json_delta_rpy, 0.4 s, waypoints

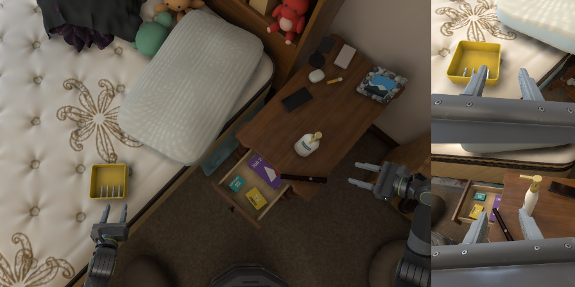R 636 -306 261, 39 68 -62, 87 -50 0, 50. L 551 517 154, 87 1 -50, 1 -100 0, 50. Camera 493 162 1216, 26 -1 -97, -3 -100 0

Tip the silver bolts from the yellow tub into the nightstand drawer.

{"right": {"position": {"x": 0.1, "y": 0.3, "z": -18.0}}, "left": {"position": {"x": -0.2, "y": 0.2, "z": -16.0}}}
